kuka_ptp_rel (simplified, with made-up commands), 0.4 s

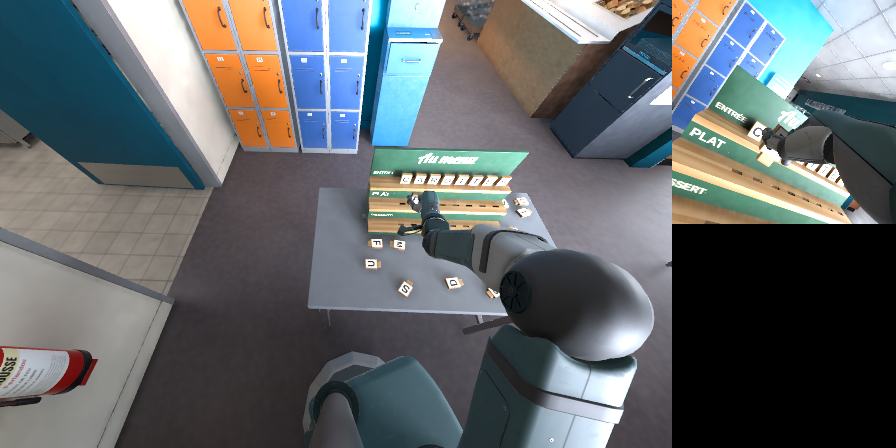R joints -59 40 109 -40 8, 392 583 212, 21 52 -83, 53 65 54, 0, tips 54 61 110, 21 42 64, 5 52 119. Torso joints 710. Base. Head 70 58. Camera -36 239 828, 18 50 -84, 94 -34 0

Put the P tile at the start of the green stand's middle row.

PTP_REL {A1 -0.52, A2 11.64, A3 -13.03, A4 1.37, A5 0.12}
